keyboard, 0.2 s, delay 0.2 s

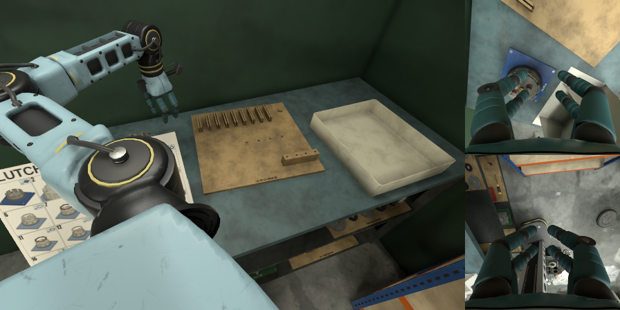R 461 363 -100, 0 100 0, 25 0 -97, 15, tips 19 -16 131, 19 15 131, -19 16 131, -19 -16 131. L -214 427 554, 0 100 0, 70 0 -72, 45, tips 19 31 131, 19 -30 131, -19 -30 131, -19 30 131. Base. Head 58 49. Camera 637, 0 75 66, 100 0 0

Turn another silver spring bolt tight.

esc
